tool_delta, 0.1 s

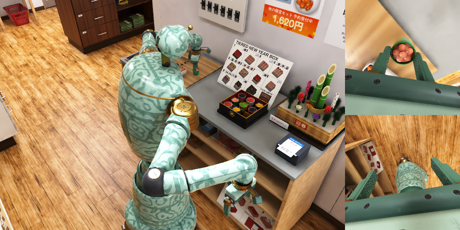R 209 954 609, 1 100 0, -77 1 -64, 110. L 116 1020 1671, 1 100 0, -21 0 -98, 47. Base. Camera 1112, -2 65 76, 100 4 0

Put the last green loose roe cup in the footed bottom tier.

R500500500 L537535489499500517495 B500500500
